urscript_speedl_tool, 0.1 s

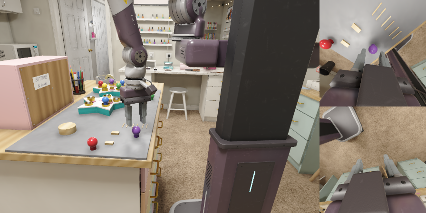R 511 170 1047, 0 100 0, 13 0 99, 63. L -77 275 596, 0 100 0, 87 0 50, 41. Base. Camera 348, 1 35 94, 100 -2 0

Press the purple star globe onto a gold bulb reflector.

speedl(in_tool([0.000, 0.000, 0.000, 0.00, 0.00, 0.00]), a=5) # right
rq_move(84) # right
speedl(in_tool([-0.001, 0.003, 0.080, 0.00, 0.00, 0.00]), a=5) # left
rq_move(143) # left
set_base([0.000, 0.000, 0.00])
